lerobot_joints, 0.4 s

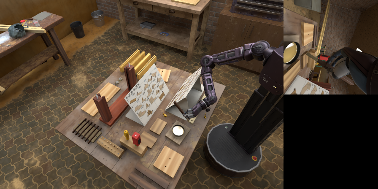R joints 50 45 -95 103 -35 -64 50, 550 -172 191, 72 -51 -46, 66 70 26, 8, tips 8 31 102, 21 49 104, 1 52 105, -8 34 48, -16 30 49. Torso joints 810. Base. Camera 1032 342 1232, -22 -60 -77, -90 43 -8
{"j1.pos": 50.4, "j2.pos": 45.1, "j3.pos": -95.1, "j4.pos": 103.5, "j5.pos": -34.6, "j6.pos": -64.3, "j7.pos": 49.9, "grip.pos": 9, "thumb_x.pos": 8.1, "thumb_y.pos": 30.6, "thumb_z.pos": 102.5, "index_x.pos": 20.7, "index_y.pos": 49.2, "index_z.pos": 103.7, "middle_x.pos": 0.7, "middle_y.pos": 52.4, "middle_z.pos": 104.7, "ring_x.pos": -8.1, "ring_y.pos": 34.0, "ring_z.pos": 48.4, "little_x.pos": -16.3, "little_y.pos": 30.2, "little_z.pos": 48.6, "t1.pos": 809.7, "forward.pos": 0.0, "left.pos": 0.0, "turn_left.pos": 0.0}

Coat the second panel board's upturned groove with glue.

{"j1.pos": 38.6, "j2.pos": 52.8, "j3.pos": -88.9, "j4.pos": 123.6, "j5.pos": -49.2, "j6.pos": -72.3, "j7.pos": 44.5, "grip.pos": 0, "thumb_x.pos": 14.6, "thumb_y.pos": 60.1, "thumb_z.pos": 86.0, "index_x.pos": 17.2, "index_y.pos": 34.3, "index_z.pos": 96.7, "middle_x.pos": 3.9, "middle_y.pos": 36.2, "middle_z.pos": 96.4, "ring_x.pos": -8.2, "ring_y.pos": 34.0, "ring_z.pos": 48.0, "little_x.pos": -15.7, "little_y.pos": 31.0, "little_z.pos": 48.3, "t1.pos": 810.6, "forward.pos": 0.0, "left.pos": 0.0, "turn_left.pos": 0.0}
